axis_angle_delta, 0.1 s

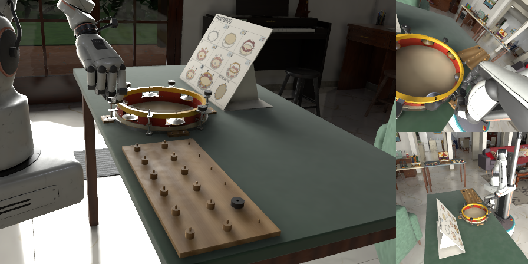R 463 313 56, 1 0 -100, 2 -100 0, 7, tips 23 45 155, 25 86 156, 9 62 90, -14 58 80, -31 59 73. Base. Camera -70 -664 426, 62 69 -38, 76 -65 6

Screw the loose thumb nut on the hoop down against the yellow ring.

position: 0.1 0.1 -0.1; rotation: 0.01 0.02 -1.00 24.9; gripper: 0.0; thumb: 0.3 1.0 -0.3; index: 0.1 -0.8 -0.3; middle: 0.0 0.2 -0.2; ring: -0.1 0.2 -0.1; little: 0.1 0.0 0.0
base: 0.0 0.0 0.0
